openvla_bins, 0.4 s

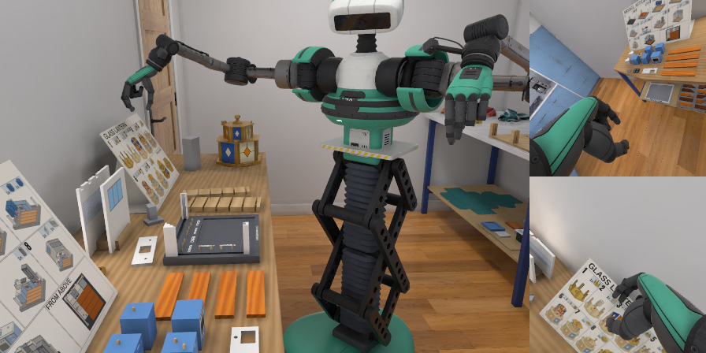R -413 -231 1409, 2 96 28, -97 8 -22, 36, tips 15 21 124, 24 72 126, 6 72 125, -9 40 66, -21 39 59. L 377 -82 844, 3 95 30, 59 -26 77, 19, tips 15 -23 124, 15 -70 125, 7 -44 74, -10 -40 66, -21 -39 59. Base. Camera 513, -2 -96 -30

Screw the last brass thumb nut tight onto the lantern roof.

128 128 128 128 128 128 94 128 128 128 128 128 128 128 128 128 128 128 128 128 128 128 128 128 128 128 128 128 50 128 128 128 128 128 128 128 128 128 128 128 128 128 128 128 186 181 148
